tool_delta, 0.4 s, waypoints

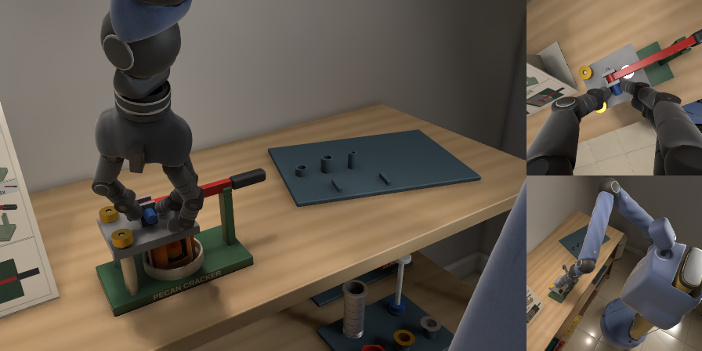R -175 343 576, -19 93 31, 98 19 2, 25, tips 0 -16 178, 15 20 178, -15 41 178. Camera 481, -2 46 89, 100 4 0

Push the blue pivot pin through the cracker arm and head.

R507500448500500500501t500494499i500504500m500489500
